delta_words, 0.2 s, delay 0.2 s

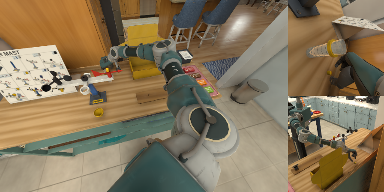R -287 518 612, -14 87 48, -97 -1 -25, 21, tips 15 22 124, 15 72 125, 6 44 74, -10 41 66, -21 39 59. Base. Head -44 56. Camera 563, 0 83 56, 100 0 0

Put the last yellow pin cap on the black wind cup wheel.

R left 1 down 3 away 1t500500500i500500500m500500500r500500500l500501500 B500500500 E501500
